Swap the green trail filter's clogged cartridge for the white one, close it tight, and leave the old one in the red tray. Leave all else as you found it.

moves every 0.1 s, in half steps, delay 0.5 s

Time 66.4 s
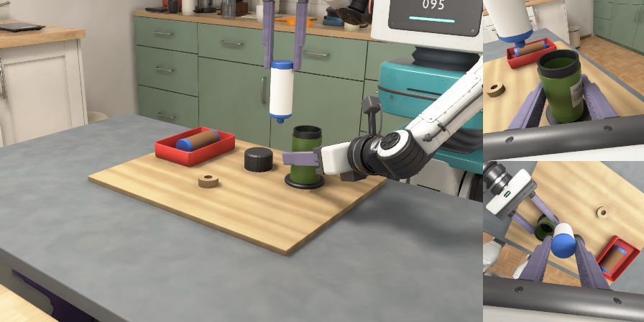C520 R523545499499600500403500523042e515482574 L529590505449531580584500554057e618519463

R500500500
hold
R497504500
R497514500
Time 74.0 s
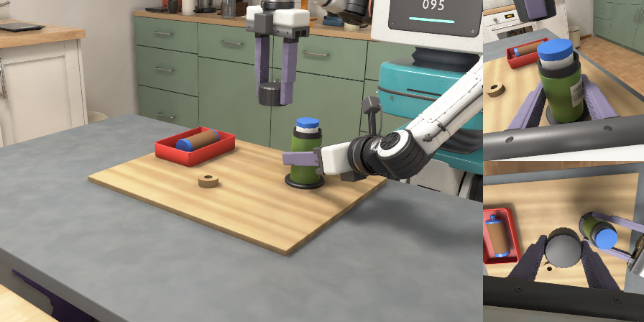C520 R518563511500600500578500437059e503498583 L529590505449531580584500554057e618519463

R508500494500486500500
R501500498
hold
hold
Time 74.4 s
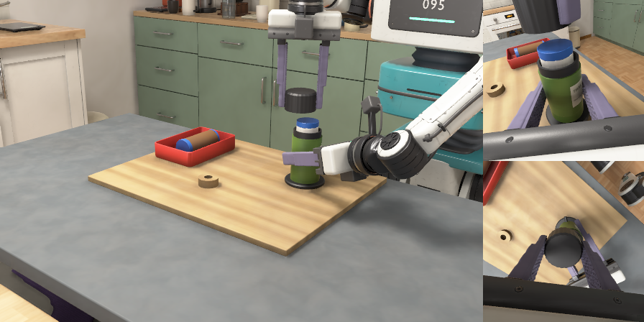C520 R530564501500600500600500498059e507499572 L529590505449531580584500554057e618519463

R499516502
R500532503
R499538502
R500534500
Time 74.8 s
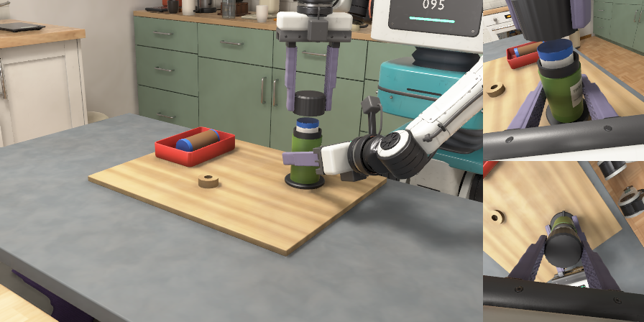C520 R532564500500600500600500508059e508500571 L529590505449531580584500554057e618519463

R500526500
R500518500500506500500
R500510500500536500500 L500500500500496500500
R500510500499570502500 L498500499500492500500e518498489
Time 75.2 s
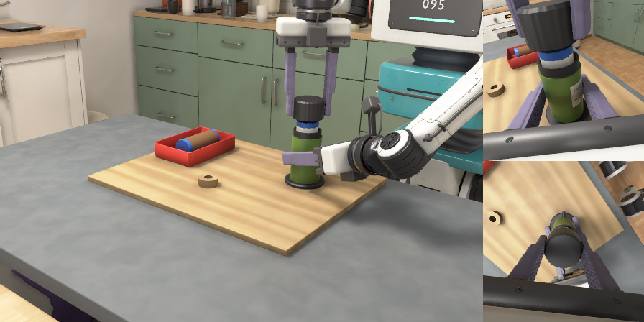C520 R532569500500600500600500508059e507502571 L529590505449531580584500554057e618519463

R499508502499594502500 L497500500500488500500e529500483
R497504500500606500500 L497500497500486500500
R497504497500610500500e507484498 L495500496500486500500
R497504497499610502500 L497500495500486500500
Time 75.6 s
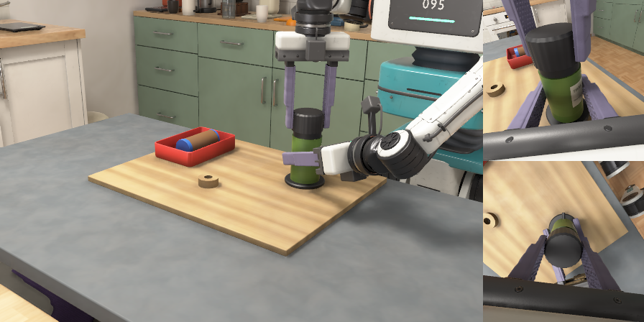C520 R532573500500600500600500503059e507504571 L529590505448531580584500554057e619519463

R498504496499610502500 L500500494500486500500
R500504497497610500500e506482502 L500500494500486500500
R500504500499610502500 L500500497500488500500
R499504502500610500500 L500500497500488500500
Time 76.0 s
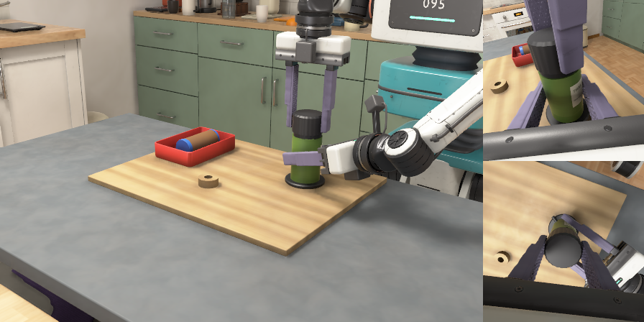C520 R532574501500600500570500428059e508501571 L528590505441530574578500562057e624519460

R497504500500610500500 L498500499500488500500
R496504502500612500500e508478499 L498500499500486500500
R496504502500612503500 L497500497502486501500
R496504502500610503500 L495500496502488501500
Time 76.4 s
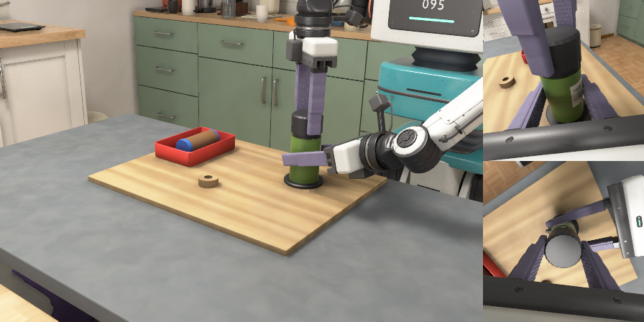C520 R532574500500600500504500400059e509497571 L527590504434531568572500570057e629519457

R497504500500610503500 L497500495500488500500
R496504502499610502500e514476499 L497500495500486500500
R497504500499610502500 L497500495500486500500
R497504500502610501500 L497500495500486500500
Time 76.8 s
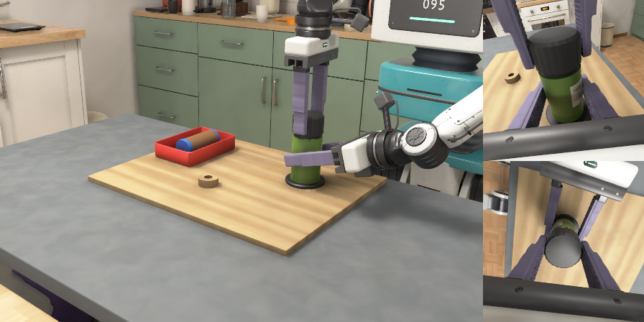C520 R532574500501600500428500430059e511493571 L527590504427531561564500577057e633520455

R497504500502610501500 L495500493500486500500
R499504502499610502500e520472496 L497500495500486500500
R500504500500610500500 L500500494500486500500
R500504500502610501500 L498500496500486500500
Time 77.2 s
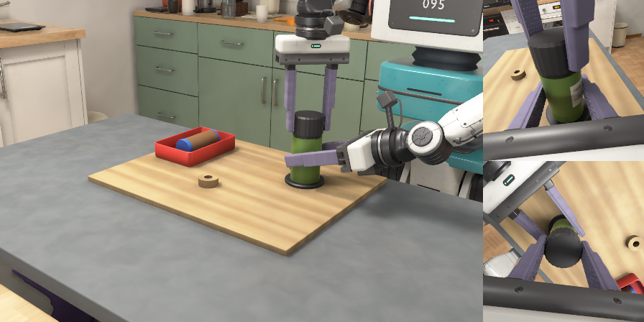C520 R532575500500600500400500506059e513489571 L527590504422531554557500582057e638524453

R500504500502610501500e514486496 L497498497500488500500
R500504500500608500500e508494497 L498498496500488500500
R500504500500608500500e503498497 L497498500502488501500
R501504498500608500500 L500498497500486500500
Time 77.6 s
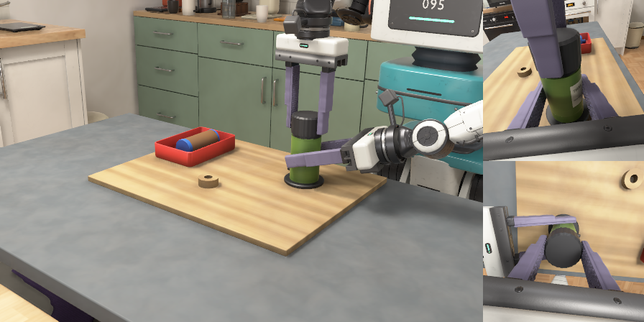C520 R531575500500600499438501578059e517484570 L527590503416530546548500588057e645532452

R501504498500600500500 L500498497500488500500e533586535
R501502498500586500500 L501500496502490501500
R500502500500552500500 L501500496502494501500
R500502500500518500500
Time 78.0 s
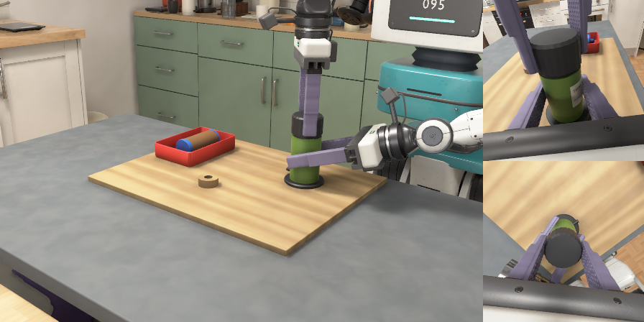C520 R531575500500600500516501599059e519482570 L526590503412531537539500592057e653548454

hold
hold
R500502500500500500513
hold
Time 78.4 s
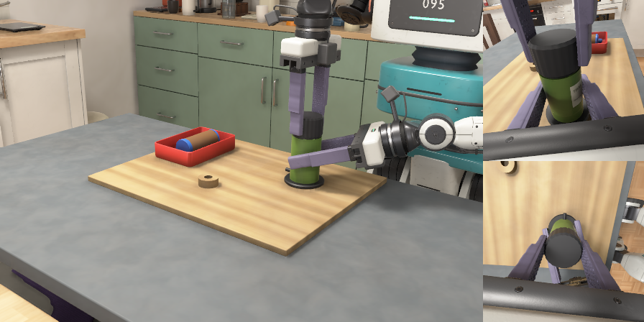C520 R531575500500600500575501566059e522478569 L526590502410531530531500595057e659562460

hold
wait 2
L500500500
R502500501500478500500 L500500503500502500500
R500500500500444500500 L500500503500506500500
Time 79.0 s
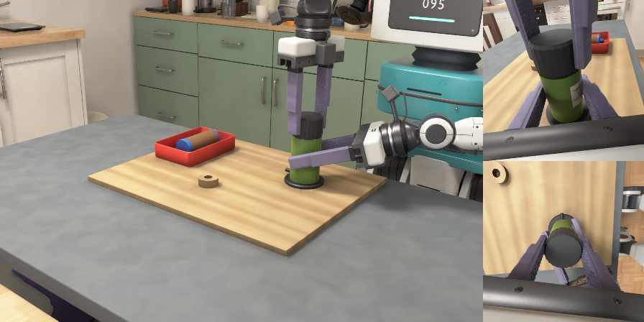C520 R531575500500600500578501563059e522478569 L526590502410531530531500595057e659562460

R500500500500416500500 L499500510500512500500
R498500499500400500500 L501500508500514500500
R500500500500394500500 L498498509502514501500
R500500500500392500500 L499498504502512501500
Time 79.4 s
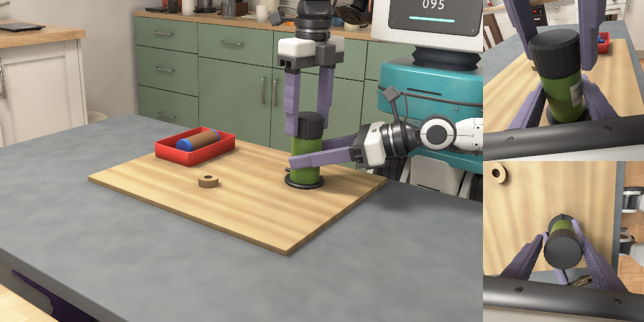C520 R531575500499600500576501565072e522478569 L526590502410531530531500595057e659561460

R500500500500392500500 L500500497500512500500e445394489
R500500500500392500500 L500500494498512499500e443410501
R500500500500392500500 L501500496498512499500
R500500500500392500500 L502500501500512500500
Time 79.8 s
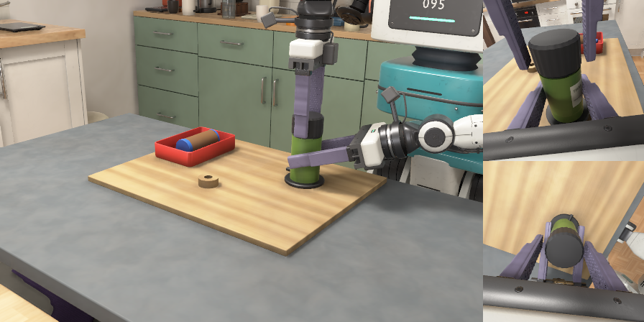C520 R531575500500600500520500598072e517484570 L526590503412530538539500592057e651544453

R500500500500392500500 L500500503500512500500
R500500500500392500500 L502500504500514500500
R500502500500392500500e494514500 L500500506500514500500
R500502500502392501500 L500500506500514500500e479490508
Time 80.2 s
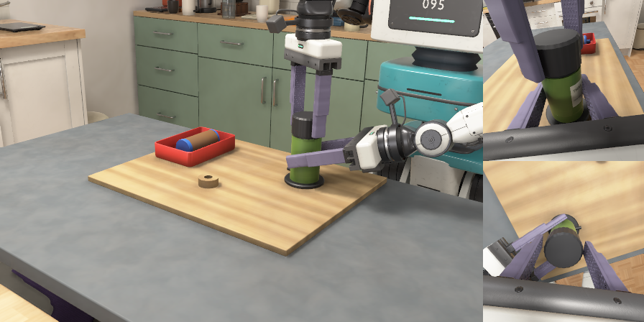C520 R531575500500600500441500581072e513489571 L526590503416530545548500588057e640525453

R500498500500392500500 L500500506500514500500
R500500500500392500500 L502500504500512500500e483496507
R500500500500392500500 L500500503500512500500e488502505
R500500500500392500500 L500500503500514500500
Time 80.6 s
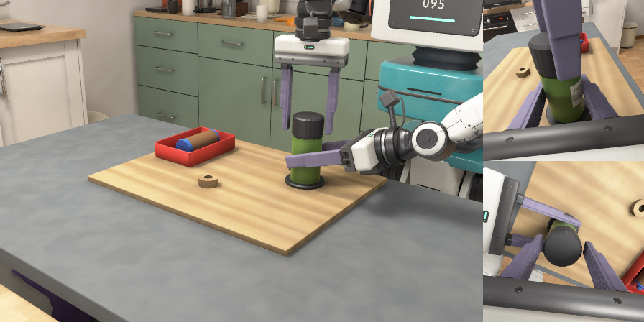C520 R531575500500600500401500512072e510494571 L527590503421530554556500583057e634519455

R500500500502392501500 L502500504500514500500
R500500500500392500500 L500500506500512500500
R502500501501392498500e496512499 L502500504500512500500
R500500500502392501500 L503500503500514500500
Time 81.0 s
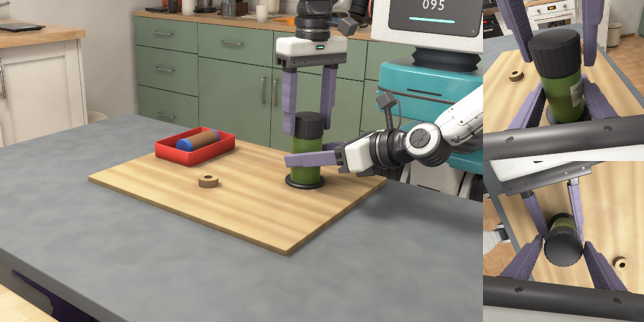C520 R531575500499600500424499435072e509498571 L527590504427530561564500577057e631518456

R500500500502390501500 L502500501500514500500
R500502500500390500500 L502500501500512500500
R498500499500392500500e497510500 L500500503500512500500
R500500500500392500500 L500500503500512500500
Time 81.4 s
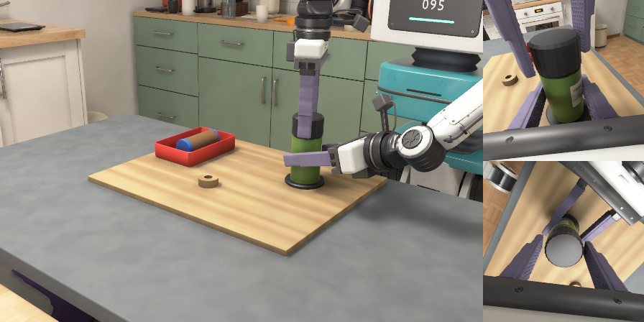C520 R531575500500600500497499400072e507501571 L528590504434530568572500570057e626517459

R500500500500398500500 L503500503498512499500
R499500502502406501500 L503500503500512500500
R502500501502430501500 L503500503500508500500
R503500500500468500500
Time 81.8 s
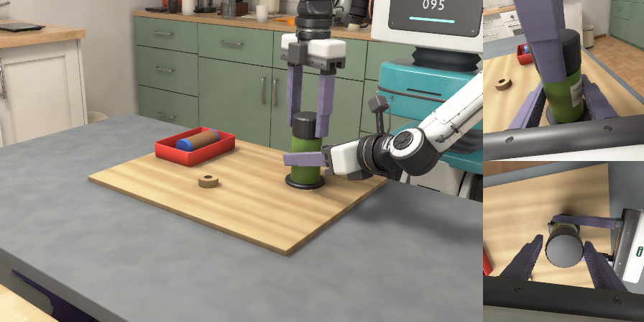C520 R531575500500600500572500431072e506505571 L528590505441530575579500562057e622518461

R500500500
hold
hold
R500500500500500500460
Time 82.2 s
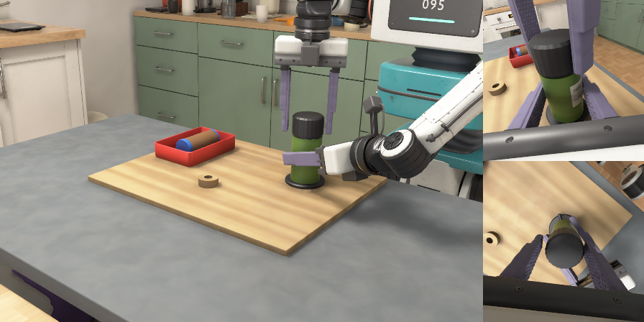C520 R531575500499600500600501498072e506507571 L529590505448530580584500554057e619520463

R500500500500500500460
R500500500500500500460
R500500500500500500460
R497500500500502500490
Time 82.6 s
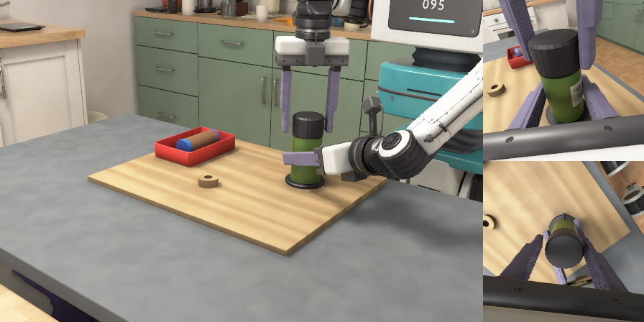C520 R531575500500600500600500505072e506507571 L529590505448530580584500554057e619519463

R497500500500502500490
R497500500502520501490 L500500500500500500500
R497500500502554501500e504486498 L500500500500496500500
R497500500499584502500 L498500499500490500500
R497500500499602502500 L498500499499488502500
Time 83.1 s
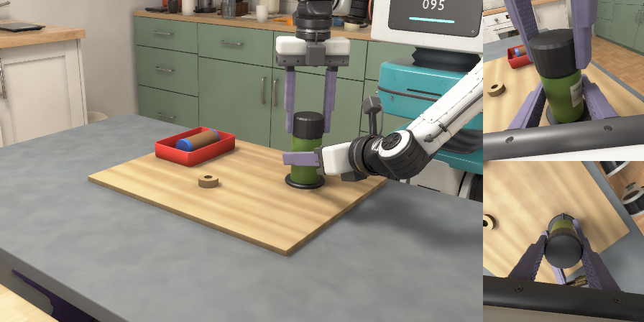C520 R532575500500600500600500506059e506507571 L529590505448530580584500554057e619519463

R498500499499608502500 L498500496500486500500
R497500497499610502500 L498500496500486500500
R497500497499610502500e506482500 L498500496500486500500
R498500499499610502500 L498500496500488500500
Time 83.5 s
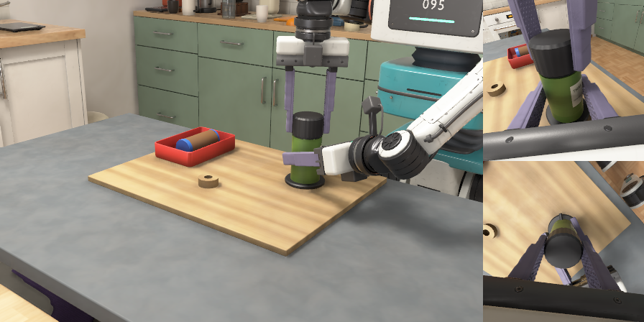C520 R532575500500600500598500478059e506505571 L528590505446530579583500556057e620519462

R498500499499610502500 L498500496498488499500e525502487
R497500500499608502500 L500500497500488500500
R497500500499608502500e506482500 L498500496500486500500
R497500500499608502500 L498500496500486500500
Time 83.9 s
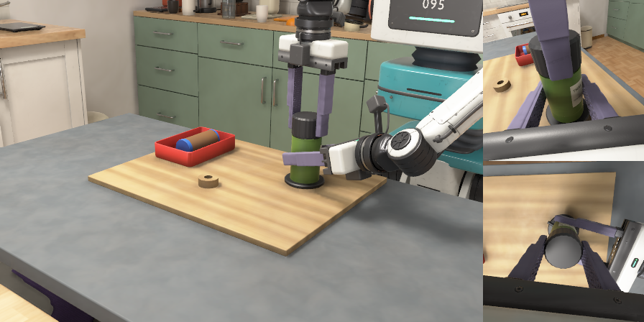C520 R532576500500600500551500414059e507503571 L528590505439530573577500564057e624518460

R497500500502608501500 L498500496500488500500
R497500500502608501500e510480498 L500500494500488500500
R497500500500610503500 L500500494500486500500
R499500502500610503500 L500500494500486500500
